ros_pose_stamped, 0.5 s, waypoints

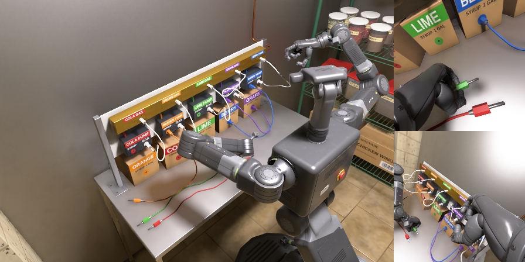R 337 -312 457, 21 43 -88, 78 47 41, 19, tips 16 23 106, 17 70 108, 6 44 74, -10 40 66, -22 39 59. L 401 -29 -3, 3 -24 -97, -99 -12 0, 3, tips 18 -33 107, 18 -58 107, 6 -44 66, -9 -40 59, -21 -40 53. Base. Camera -347 760 1103, 61 -46 -64, -64 -77 -6
right_pose: {position: {x: 0.3367, y: -0.3123, z: 0.4570}, orientation: {x: -0.455, y: -0.856, z: -0.246, w: 0.010}}
right_gripper: {position: 0.0185}
right_thumb: {thumb_x: 0.0164, thumb_y: 0.0233, thumb_z: 0.1062}
right_index: {index_x: 0.0169, index_y: 0.0700, index_z: 0.1077}
right_middle: {middle_x: 0.0061, middle_y: 0.0435, middle_z: 0.0741}
right_ring: {ring_x: -0.0098, ring_y: 0.0401, ring_z: 0.0658}
right_little: {little_x: -0.0216, little_y: 0.0394, little_z: 0.0591}
left_pose: {position: {x: 0.4010, y: -0.0293, z: -0.0033}, orientation: {x: 0.741, y: -0.660, z: 0.090, w: 0.081}}
left_gripper: {position: 0.0030}
left_thumb: {thumb_x: 0.0182, thumb_y: -0.0328, thumb_z: 0.1069}
left_index: {index_x: 0.0183, index_y: -0.0579, index_z: 0.1074}
left_middle: {middle_x: 0.0063, middle_y: -0.0436, middle_z: 0.0660}
left_ring: {ring_x: -0.0094, ring_y: -0.0401, ring_z: 0.0587}
left_little: {little_x: -0.0210, little_y: -0.0398, little_z: 0.0534}
base: {forward: 0.0000, left: 0.0000, turn_left: 0.000}

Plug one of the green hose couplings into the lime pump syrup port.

right_pose: {position: {x: 0.3368, y: -0.3123, z: 0.4570}, orientation: {x: -0.455, y: -0.856, z: -0.245, w: 0.010}}
right_gripper: {position: 0.0186}
right_thumb: {thumb_x: 0.0165, thumb_y: 0.0226, thumb_z: 0.1066}
right_index: {index_x: 0.0170, index_y: 0.0705, index_z: 0.1079}
right_middle: {middle_x: 0.0066, middle_y: 0.0433, middle_z: 0.0739}
right_ring: {ring_x: -0.0099, ring_y: 0.0398, ring_z: 0.0652}
right_little: {little_x: -0.0217, little_y: 0.0394, little_z: 0.0586}
left_pose: {position: {x: 0.3992, y: -0.0282, z: 0.0269}, orientation: {x: 0.743, y: -0.658, z: 0.091, w: 0.083}}
left_gripper: {position: 0.0000}
left_thumb: {thumb_x: 0.0200, thumb_y: -0.0464, thumb_z: 0.0983}
left_index: {index_x: 0.0214, index_y: -0.0438, index_z: 0.0998}
left_middle: {middle_x: 0.0063, middle_y: -0.0446, middle_z: 0.0626}
left_ring: {ring_x: -0.0100, ring_y: -0.0417, ring_z: 0.0559}
left_little: {little_x: -0.0212, little_y: -0.0410, little_z: 0.0519}
base: {forward: -0.0001, left: 0.0001, turn_left: 0.000}
